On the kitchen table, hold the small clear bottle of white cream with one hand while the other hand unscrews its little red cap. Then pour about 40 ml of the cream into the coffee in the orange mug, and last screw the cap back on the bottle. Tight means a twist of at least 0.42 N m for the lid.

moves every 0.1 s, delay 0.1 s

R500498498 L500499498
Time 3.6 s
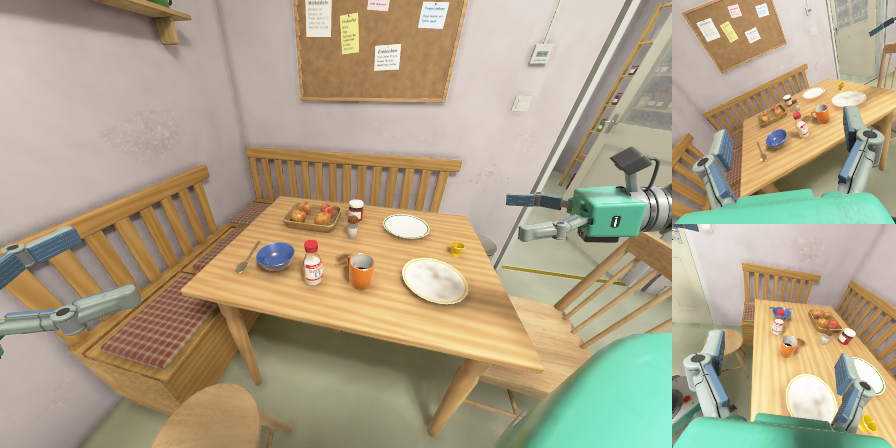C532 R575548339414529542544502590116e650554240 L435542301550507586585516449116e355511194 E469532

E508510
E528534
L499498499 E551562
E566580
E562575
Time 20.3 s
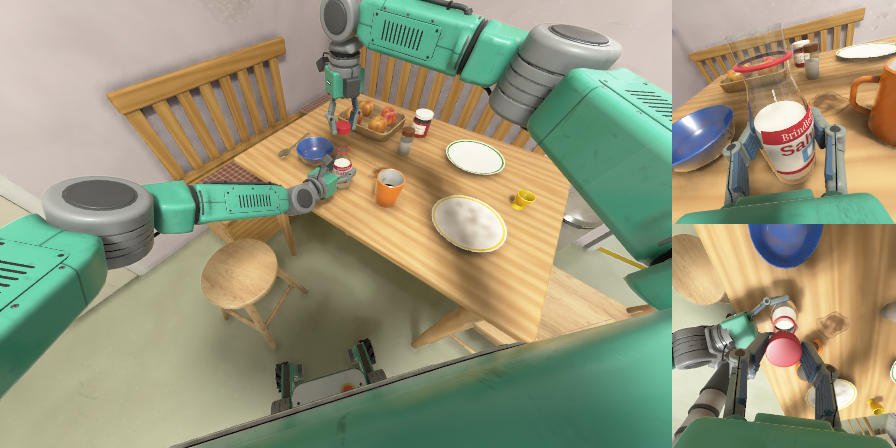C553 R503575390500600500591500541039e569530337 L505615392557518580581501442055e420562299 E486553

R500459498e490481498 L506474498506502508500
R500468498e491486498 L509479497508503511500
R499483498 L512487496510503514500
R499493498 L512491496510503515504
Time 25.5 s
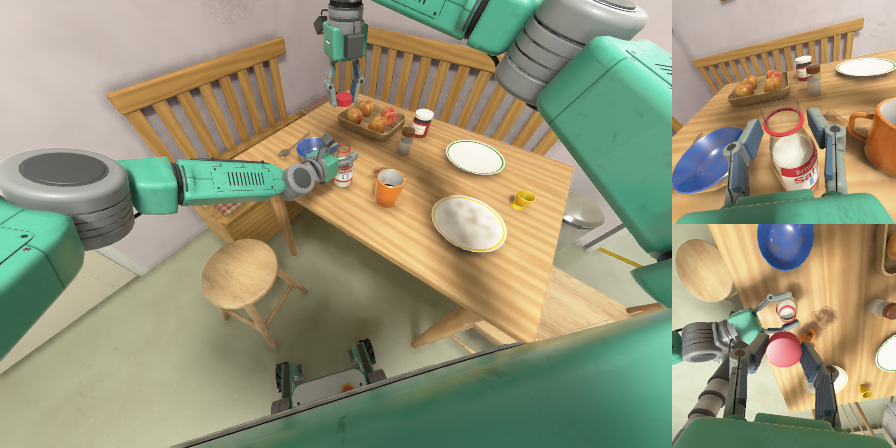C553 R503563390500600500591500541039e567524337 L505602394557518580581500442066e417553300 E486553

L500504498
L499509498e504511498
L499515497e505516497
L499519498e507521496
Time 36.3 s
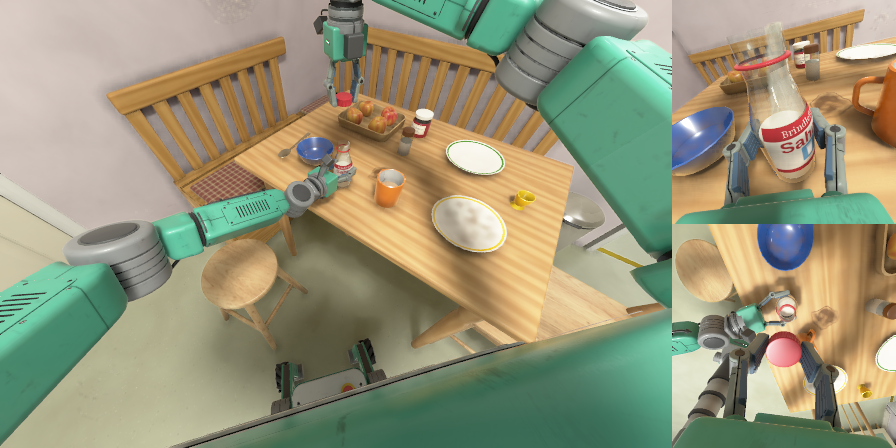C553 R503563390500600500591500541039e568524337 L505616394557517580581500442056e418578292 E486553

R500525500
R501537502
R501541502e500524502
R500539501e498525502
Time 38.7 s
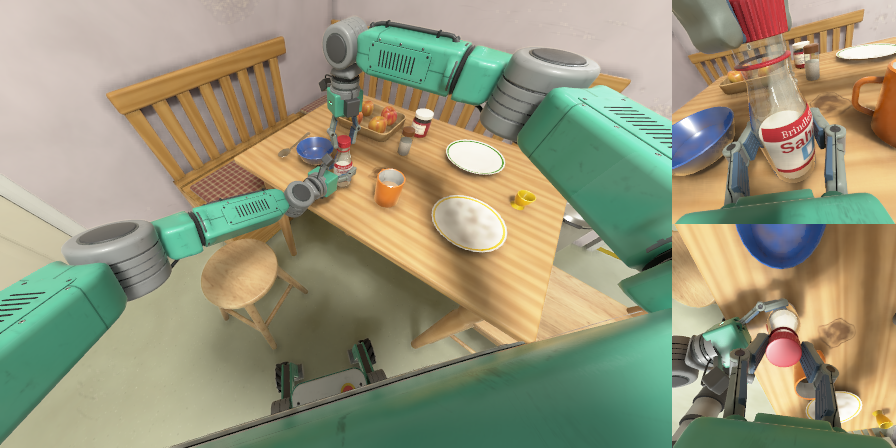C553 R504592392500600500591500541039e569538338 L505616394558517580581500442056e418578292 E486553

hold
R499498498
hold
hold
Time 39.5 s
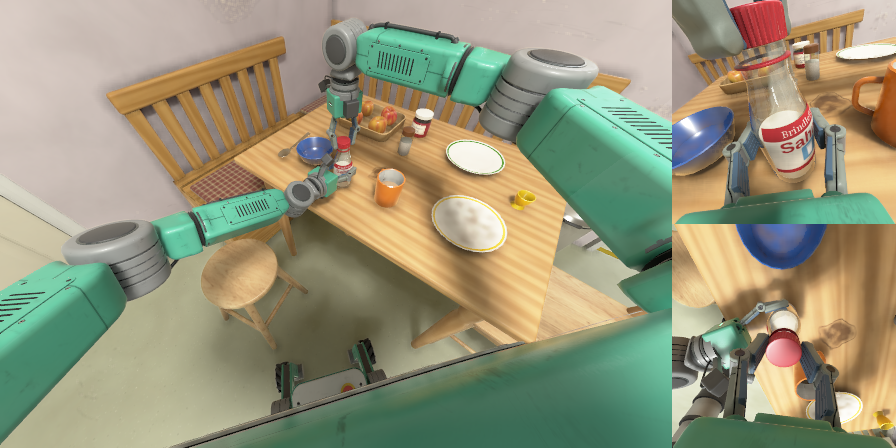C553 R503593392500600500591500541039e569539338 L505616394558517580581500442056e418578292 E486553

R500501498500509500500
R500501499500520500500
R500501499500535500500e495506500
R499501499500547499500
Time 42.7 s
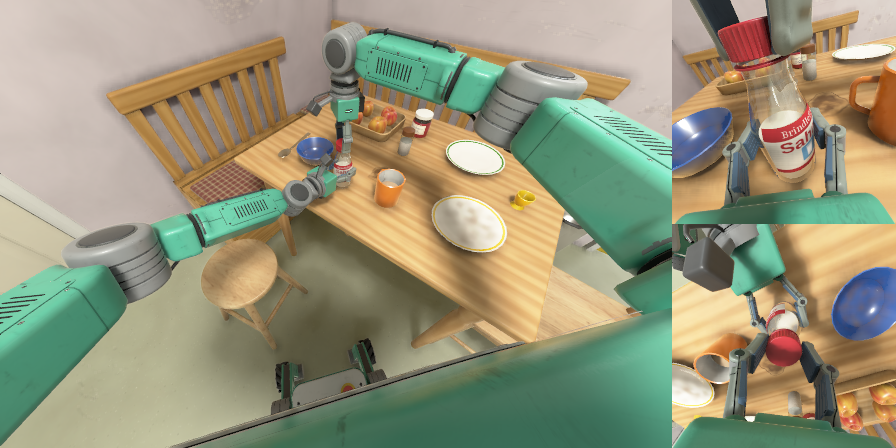C553 R503594392500600500474500597039e569542338 L505616393560518578580500439056e417579292 E486553

R499500499501504500500
hold
hold
R499500500500503500531 L500498499501497500536
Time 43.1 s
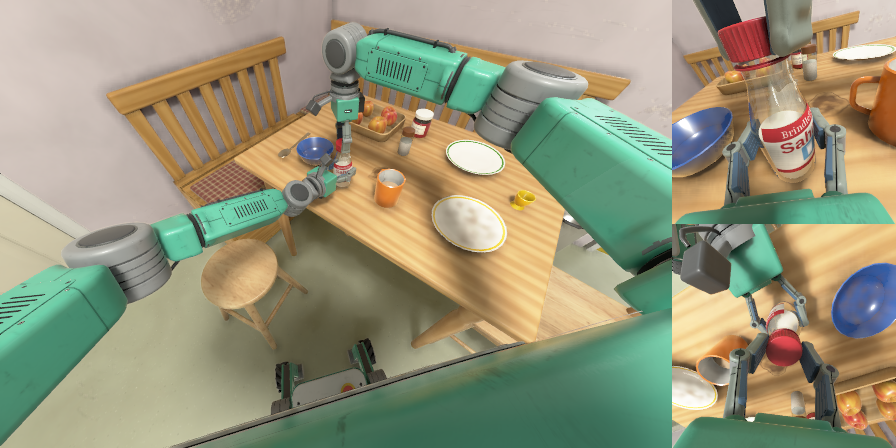C553 R503594392500600500476500597039e569542338 L505616393560518578580499440056e417579292 E486553

hold
hold
R499500499501503500500
R500498498
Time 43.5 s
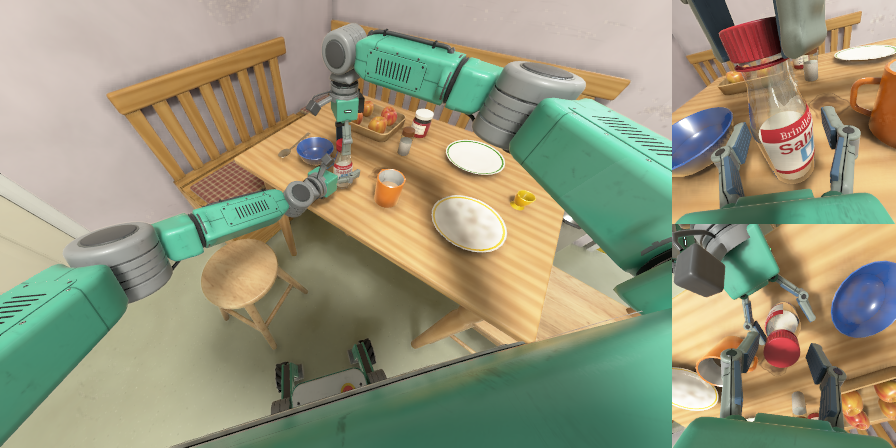C553 R503595393500600500478500598070e568542338 L505616393558517580581500441092e418579292 E486553

hold
hold
R499498499
hold
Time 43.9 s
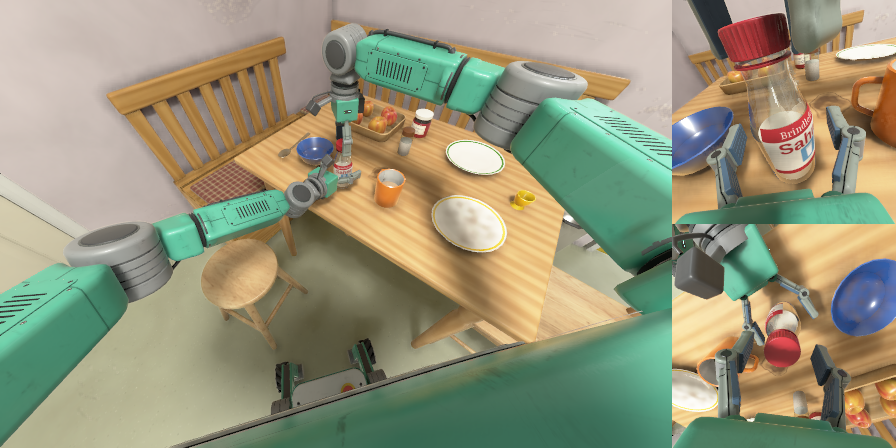C553 R503594392500600500479500598070e569542338 L505616393558517580581500442092e418579292 E486553

hold
R500496498 L498497497
R500488498e496500500 L492494488
R499477498e495495500 L484491477
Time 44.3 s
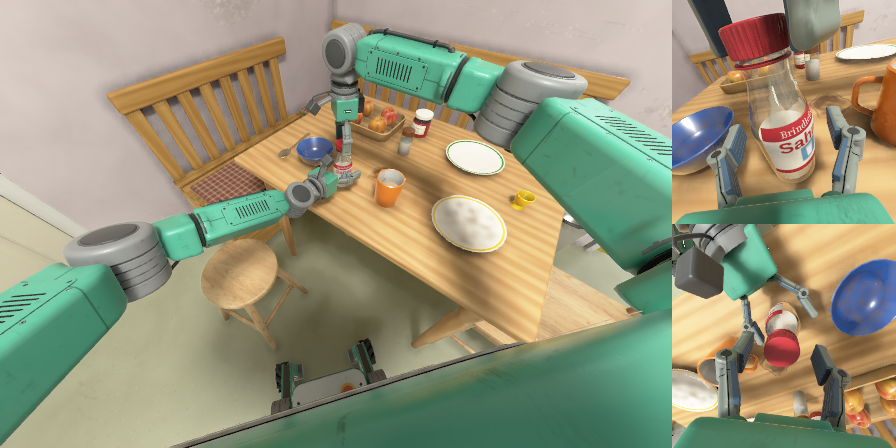C553 R503593392500600500479500598070e569542338 L504616392557517580581500442092e415578292 E486553

R499467498 L476485467
R499461498 L473481463
R499460499 L474474464
R499463498e490484500 L478471468
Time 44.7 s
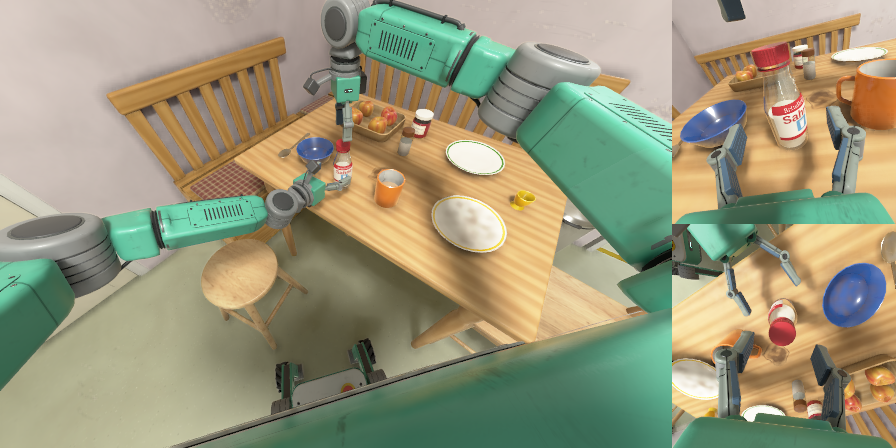C553 R503579392500600500479500598070e568535338 L494609379557517580582500442092e397570290 E486553

R500469498 L483473476
R501476498 L488478482
R501487499 L494487490
R500494499
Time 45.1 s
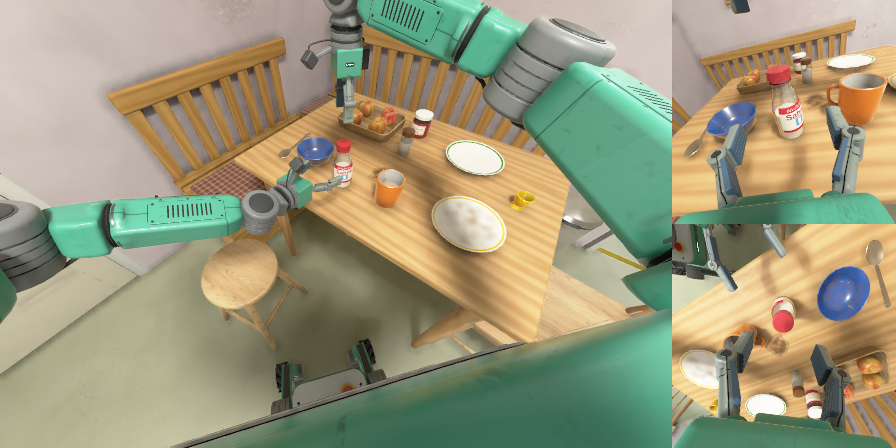C553 R504570393500600500479500598070e567531338 L489601371557517580581500442092e388562289 E486553

L500498499
hold
hold
hold
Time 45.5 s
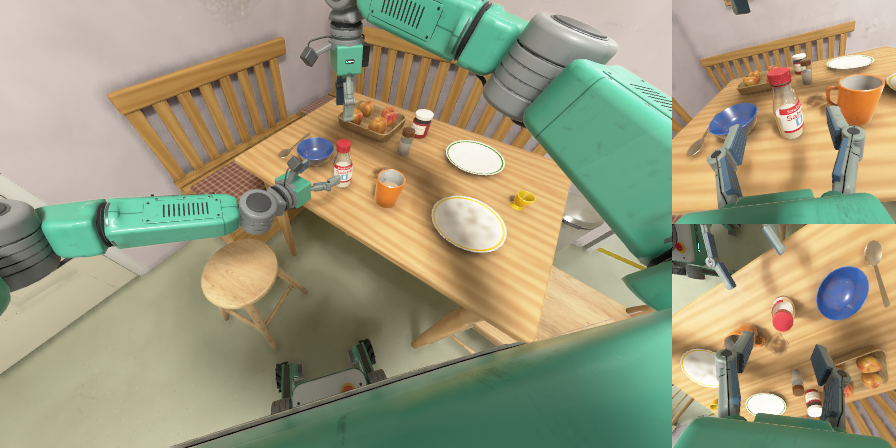C553 R503570392500600500479500598070e567530338 L489601371557517580581500442092e388562289 E486553

R500499499
hold
hold
hold
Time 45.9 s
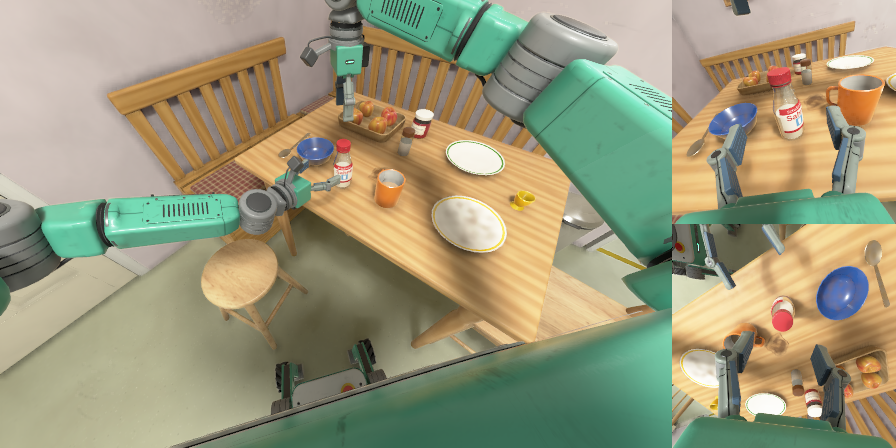C553 R503570393500600500479500598070e567530338 L489601371557517580581500442092e388562288 E486553

hold
hold
hold
hold
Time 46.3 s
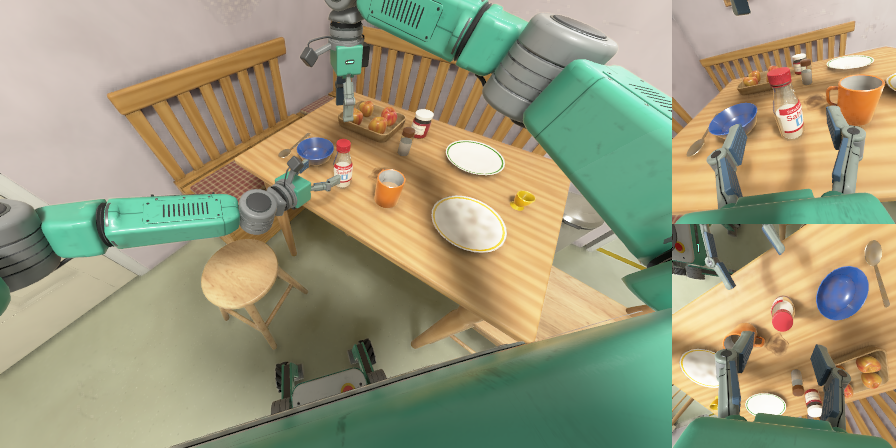C553 R503570393500600500479500598070e567530338 L489601371557517580581500442092e388562288 E486553

hold
hold
hold
hold
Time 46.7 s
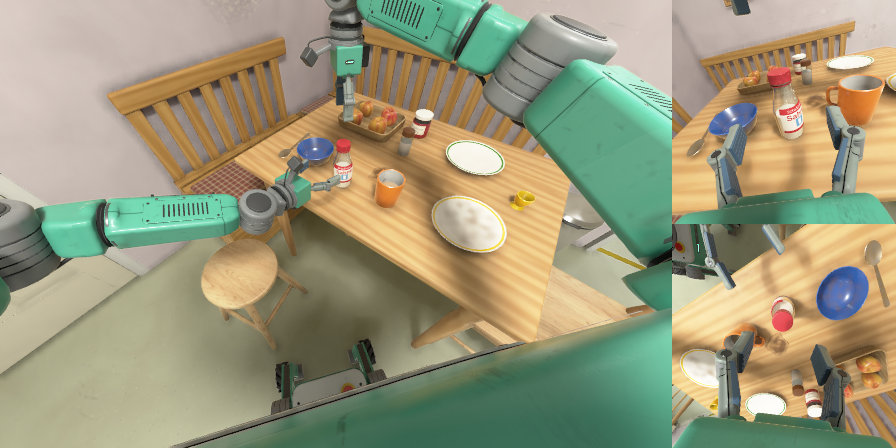C553 R503570393500600500479500598070e567530338 L489601371557517580581500442092e388562288 E486553

hold
hold
hold
hold
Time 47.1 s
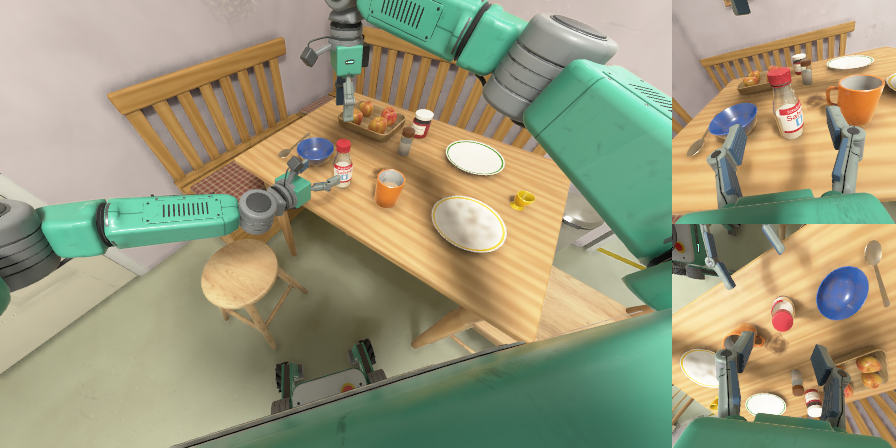C553 R503570393500600500479500598070e567530338 L489601371557517580581500442092e388562288 E486553

done
